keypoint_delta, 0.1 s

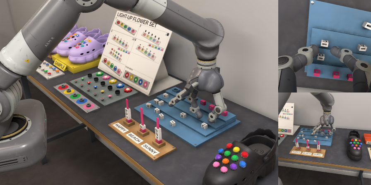R 176 608 994, -1 100 0, -69 -1 72, 23, tips 0 -24 175, 30 125 157, 0 22 178, -30 124 157. Base. Camera 666, -3 45 89, 100 7 0

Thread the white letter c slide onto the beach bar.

R500501501502500499502501499t500500500i500500500m500500500r500500500 B500500500
